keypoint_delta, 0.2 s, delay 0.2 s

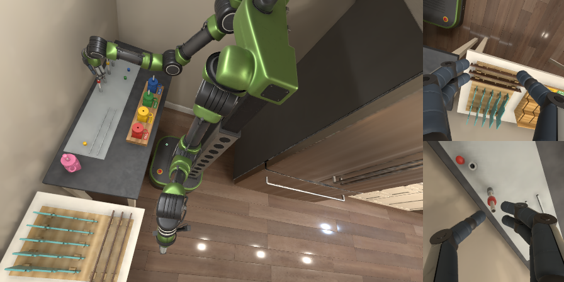R -323 1013 810, 6 100 -4, 83 -8 -55, 22, tips 0 -20 145, 12 19 147, -12 19 146. L 98 861 10, 0 100 0, 9 0 -100, 70, tips 0 44 146, 12 -43 147, -12 -43 147. Base. Camera 2012, 30 85 43, 94 -33 0

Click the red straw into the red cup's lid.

R500544501503500498495501503t500500500i500500500m500499500 L500500500501500496500500505t500500500i500500500m500500500 B500500500
